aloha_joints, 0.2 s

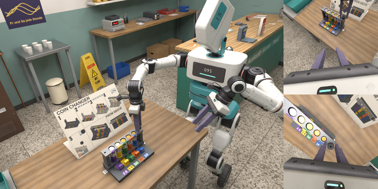R joints 99 15 -95 45 -81 95 91, 619 -170 150, -1 0 -100, -88 -48 0, 37. L joints 80 46 -54 106 -95 85 8, 528 128 245, 39 -43 -82, -75 -66 -1, 45. Torso joints 310. Base. Camera 1215 419 878, -63 -57 -53, -64 76 -6
[1.401, 0.796, -0.942, 1.857, -1.657, 1.485, 0.147, 0.35, 1.734, 0.262, -1.664, 0.783, -1.419, 1.650, 1.594, 0.29, 0.310, 0.000, 0.000, 0.000]

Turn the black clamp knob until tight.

[1.401, 0.796, -0.942, 1.857, -1.657, 1.485, 0.147, 0.35, 1.729, 0.260, -1.650, 0.781, -1.433, 1.657, 1.140, 0.29, 0.310, 0.000, 0.000, 0.000]
